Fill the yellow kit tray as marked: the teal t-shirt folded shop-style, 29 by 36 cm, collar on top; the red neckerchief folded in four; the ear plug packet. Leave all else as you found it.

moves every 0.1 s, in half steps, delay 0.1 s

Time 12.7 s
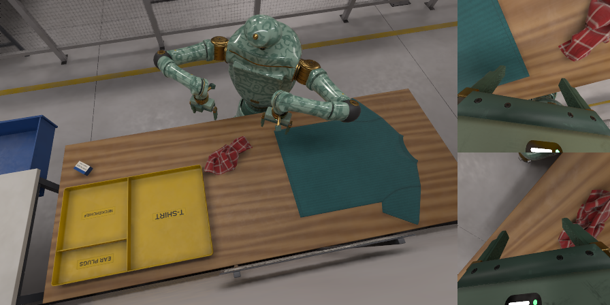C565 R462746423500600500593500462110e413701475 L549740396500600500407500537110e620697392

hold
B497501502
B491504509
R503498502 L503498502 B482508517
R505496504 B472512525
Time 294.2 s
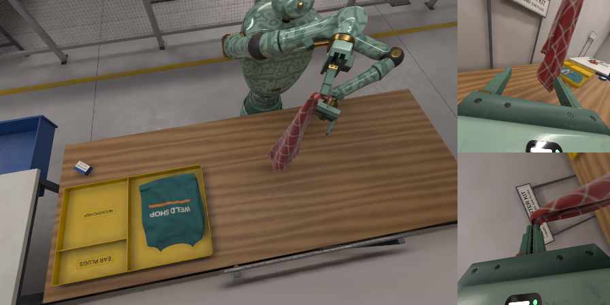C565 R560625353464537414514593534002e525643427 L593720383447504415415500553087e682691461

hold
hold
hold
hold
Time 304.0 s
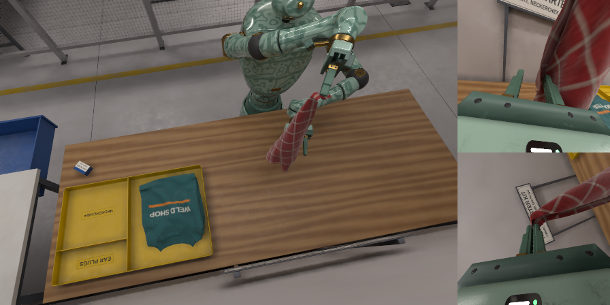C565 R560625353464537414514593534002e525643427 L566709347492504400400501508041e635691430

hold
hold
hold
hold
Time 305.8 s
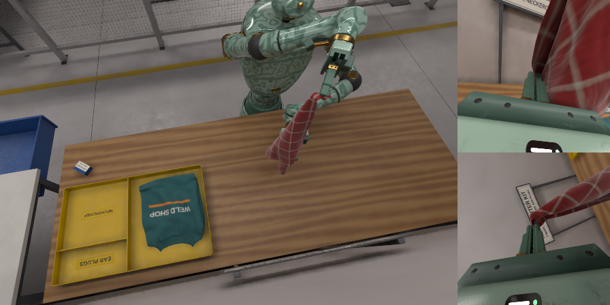C565 R561625353464537414514593534002e525643427 L561709341492503400400500508002e628693429

hold
hold
hold
hold
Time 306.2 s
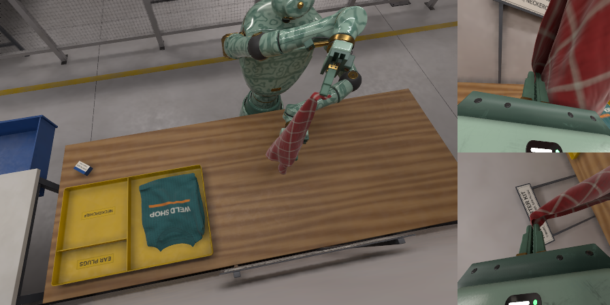C565 R560625353464537414514593534002e525643427 L561709341492503400400500508002e628693429

hold
hold
hold
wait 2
R498498503502496504500 L515494511500506500500
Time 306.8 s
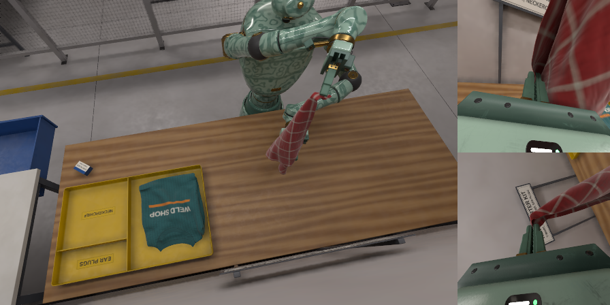C565 R560625353464537414514593534002e525643427 L561709341492503400400500508002e628693429

R495500504505490511500 L529488521497514500500
R495500504507482515500 L543482529494520501500
R495500504507480515500 L550480534493522502500
R491498506507480518500 L550476534493524502500
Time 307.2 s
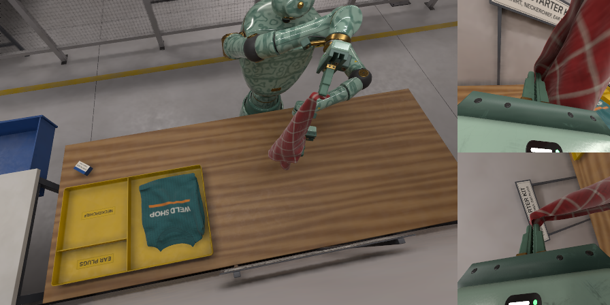C565 R559626353471538412501592539002e519643424 L569705347479500402402500521002e645693433

R491500506506478519500 L550476534493526502500
R491500506507478518500 L548474535493526502500
R489500505509478519500 L547474534493526502500
R490502507509478519500 L545472533494524501500
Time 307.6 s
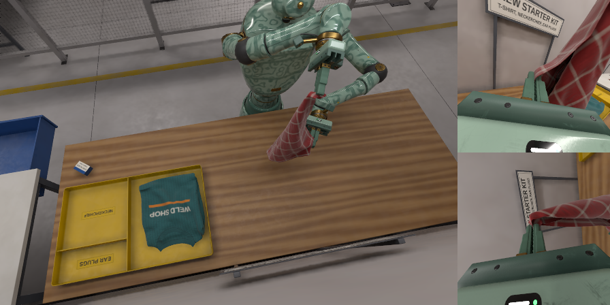C565 R557626354480539410481588543002e511644422 L580700354461496408408499539002e663693442

R491502509506478519500 L544472532496524499500
R489502509504478518500 L542470531501524496500e555464547
R487504511504476518500 L542470531506524492500e549440548
R486506512503474520500 L541468532507524490500e543438549
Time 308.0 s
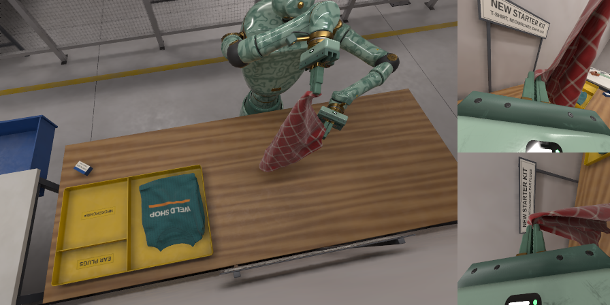C565 R555627356491541409462583541002e503646420 L589694361445498416416502555002e675686453

R489508512503474520500 L542466531507524490500e538448550
R489510512504476518500 L542466528509524491500e533460549
R489510515504476518500 L540464529509524491500
R489512515501476518500 L536466529507524490500
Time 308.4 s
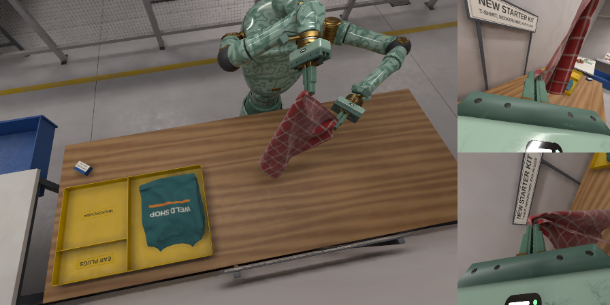C565 R553629359503543410443575534002e495649418 L599687368432507427427503569002e683678463

R489512512501476518500 L533464526506524492500e518512526
R489514512503474520500 L528468526507524490500e514520518
R492514511503476520500 L525472523505522489500e509514511
R490514510503478520500 L521472523503516485500e504496508
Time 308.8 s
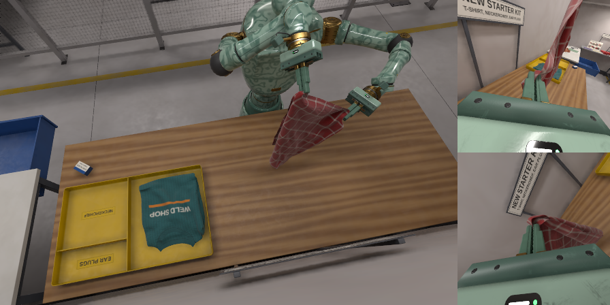C565 R551632361513545412427565523002e488653416 L606680373421515441440504580002e686680468

R490516510503482522500 L519474519499508477500e501478508
R491516509502484524500 L518474516496500472500e502470514
R491518509501486523500 L518476516494496471500
R490520507501486523500 L518476516494496468500
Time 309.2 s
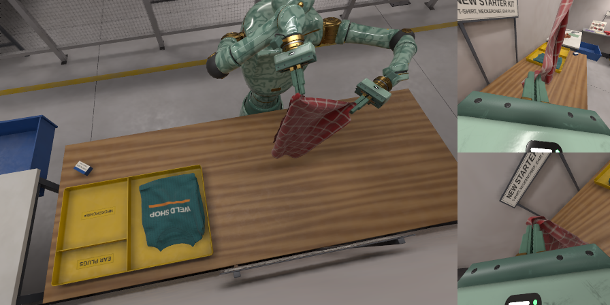C565 R549636363516550415415551513002e485655416 L610675376424529441444517581002e686674471

R490522507502486524500 L517476515494496468500
R491524506502486524500 L516476512492496470500
R491524506500486524500 L516478512494494471500
R492524507500486524500 L516478512495494469500
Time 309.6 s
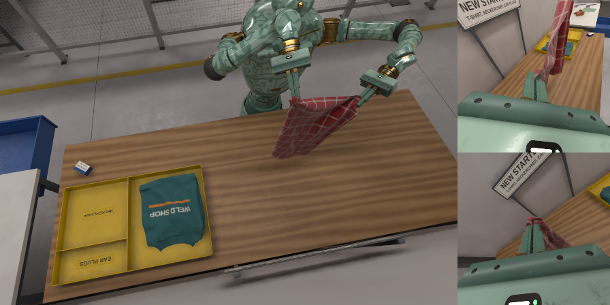C565 R547642364516553417406534504002e482657415 L614670379435543437446533578002e686665474

R492524507502486524500 L513478512494496468500
R492522507502486524500 L511480508494496468500
R492522504501484523500 L510482507492496470500
R492520504501484523500 L508484506492494470500
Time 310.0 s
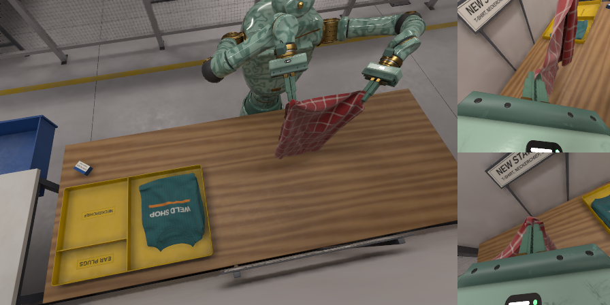C565 R545647365515557419402517493002e480660415 L617665381449553433454549574002e683658475

R492520507501486526500 L506488505495494469500e482462504
R494518505500484524500 L505488504497494470500
R494516505501482523500 L505488504500492470500
R492516504501482523500 L503490502500490470500
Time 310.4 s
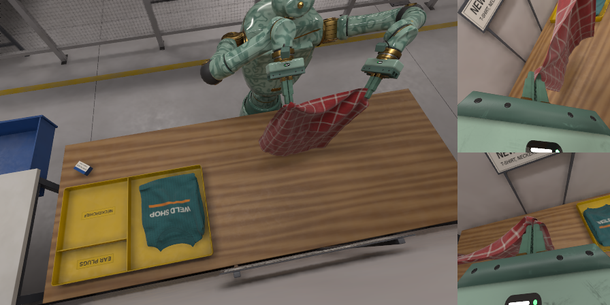C565 R544651366515560422402498480002e479662414 L618663382466562429463560571002e679650476

R492516504501484523500 L504490501498490469500
R494516505502484521500 L505490504498490469500
R496516505501482523500 L505490504500490470500
R495514504501482523500 L503492502500492470500
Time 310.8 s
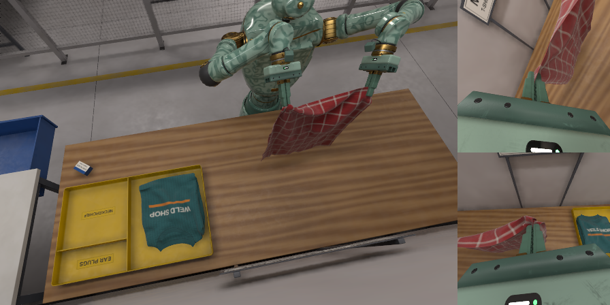C565 R542655367514563424407482467002e478664414 L620661382486567427472568568002e673643475

R495514504499482522500 L502492501500492470500
R495514504499482522500 L500492500500490470500
R494512505502484521500 L500494500500490470500
R495508504501486518500 L499494502499492477500
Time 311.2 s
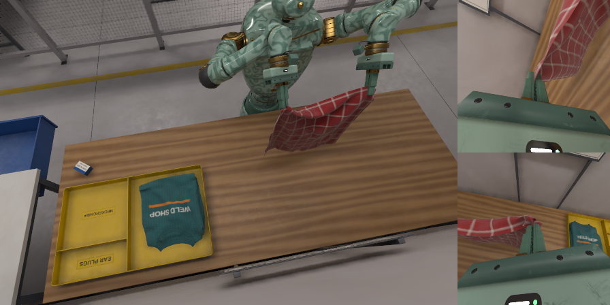C565 R541658367514566426417467455002e477665414 L620659382507568427484573566002e665636473

R498506503499490512500 L499496502499496484500e485494489
L502498501499498492500
R500500500
R500498500502500501500
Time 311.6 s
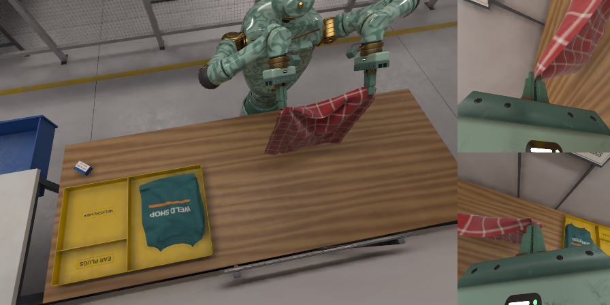C565 R541659367513567427420463452002e477666413 L620659382513567427488574566002e663635472

hold
L499498502
hold
hold
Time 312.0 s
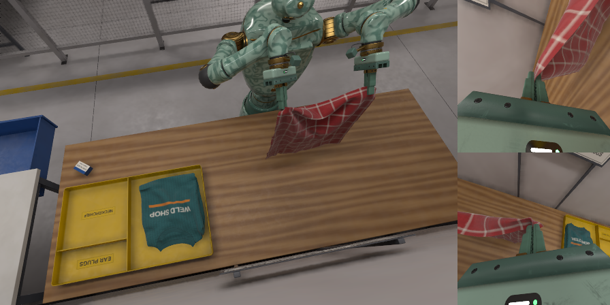C565 R541659367513567427421463452002e477666413 L620659382513567427488574566002e663635472

hold
hold
hold
R499500502
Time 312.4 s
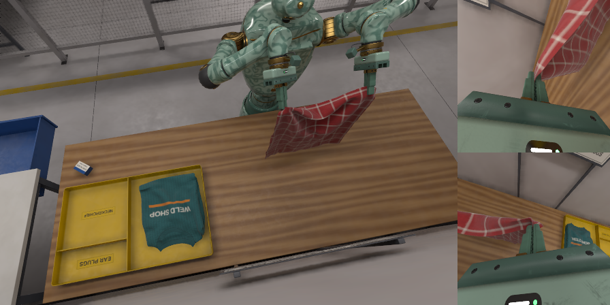C565 R541659367513567427421463452002e477666413 L620659382513567427488574566002e663635472

hold
hold
hold
hold
hold
